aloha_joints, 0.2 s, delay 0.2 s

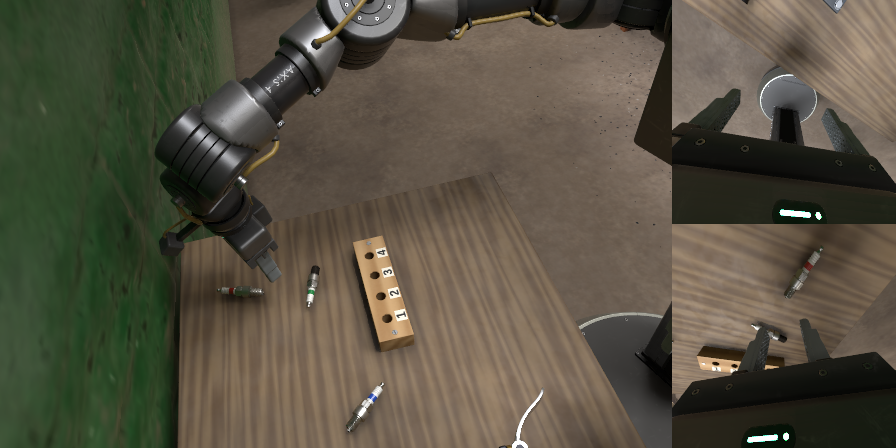R joints 102 18 -135 45 -77 39 -76, 636 -374 83, -15 -3 -99, 16 -99 1, 42. L joints 121 21 -94 134 -74 26 -154, 367 125 219, 0 0 -100, 0 -100 0, 110. Torso joints 650. Base. Camera 716 167 718, -24 -63 -74, -86 50 -14
[2.109, 0.360, -1.634, 2.336, -1.300, 0.448, -2.689, 1.00, 1.774, 0.320, -2.360, 0.787, -1.343, 0.678, -1.318, 0.38, 0.650, 0.000, 0.000, 0.000]

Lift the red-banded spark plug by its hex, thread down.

[2.109, 0.361, -1.634, 2.335, -1.300, 0.448, -2.690, 1.00, 1.770, 0.459, -2.154, 0.910, -1.290, 0.439, -0.978, 0.38, 0.650, 0.000, 0.000, 0.000]
